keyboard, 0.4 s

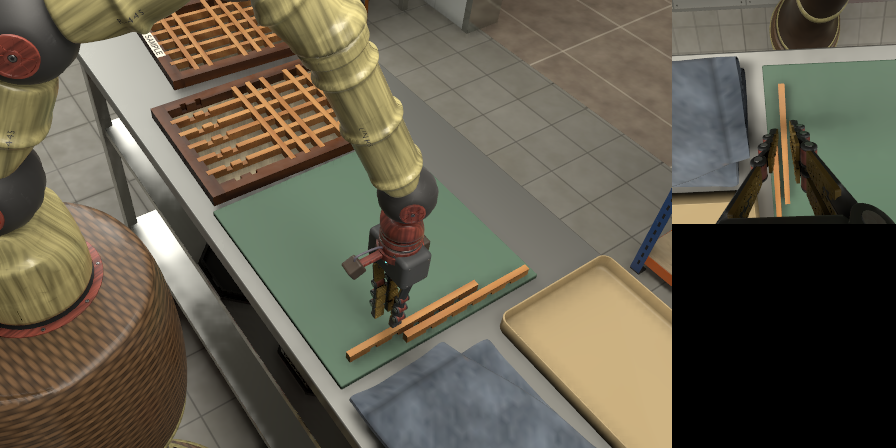R 118 963 683, 0 100 1, -55 -1 84, 18. Base. Camera 1056, 2 74 67, 100 -3 0

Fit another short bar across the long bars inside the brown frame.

> d1 f7 s2
